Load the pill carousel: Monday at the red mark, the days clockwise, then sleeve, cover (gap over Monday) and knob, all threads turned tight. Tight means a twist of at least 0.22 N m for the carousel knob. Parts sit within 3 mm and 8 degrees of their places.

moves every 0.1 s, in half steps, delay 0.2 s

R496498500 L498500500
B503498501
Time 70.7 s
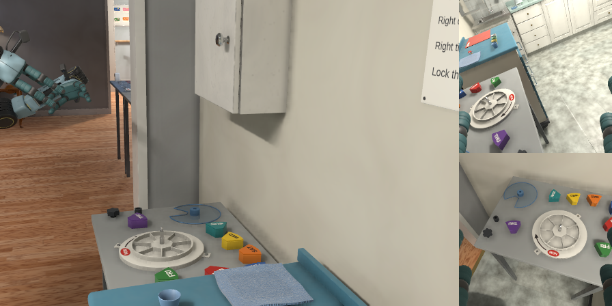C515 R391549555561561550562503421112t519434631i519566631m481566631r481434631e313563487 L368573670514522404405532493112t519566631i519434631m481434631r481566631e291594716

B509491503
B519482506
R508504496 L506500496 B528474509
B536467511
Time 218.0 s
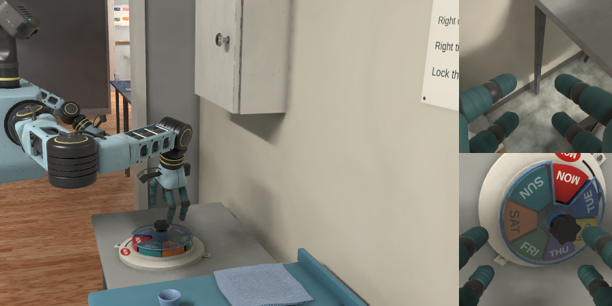C515 R466622555484592536446461574074t519455631i519545631m481545631r481455631e421574484 L397626699574564479473500404029t519523631i519477631m481478631r481522631e289557701

R548482376546498517500
R536486402533498511500
R521490438520500505500
hold
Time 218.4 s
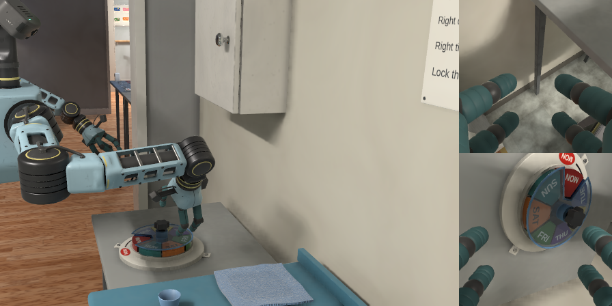C515 R474619537476578558450439561074t519455631i519545631m481545631r481455631e414577481 L397626699574564479473500404029t519523631i519477631m481478631r481522631e289557701

hold
hold
R498500498
hold
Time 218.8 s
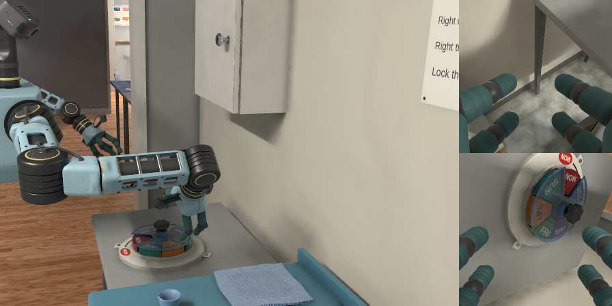C515 R475619534476576560450437560074t519455631i519545631m481545631r481455631e414577481 L397626699574564479473500404029t519523631i519477631m481478631r481522631e289557701

hold
hold
hold
hold
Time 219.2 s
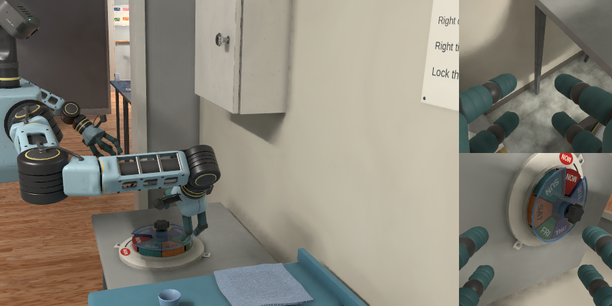C515 R475619534476576560450437560074t519455631i519545631m481545631r481455631e414577481 L397626699574564479473500404029t519523631i519477631m481478631r481522631e289557701

hold
hold
hold
hold
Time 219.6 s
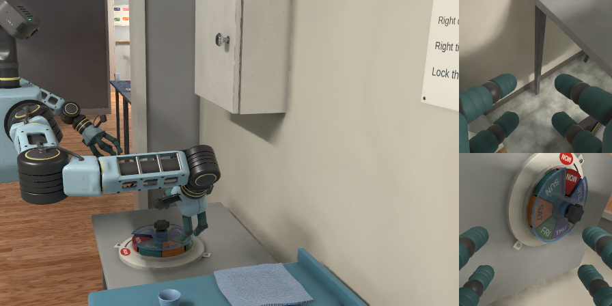C515 R475619534476577560450437560074t519455631i519545631m481545631r481455631e414577481 L397626699574564479473500404029t519523631i519477631m481478631r481522631e289557701

done
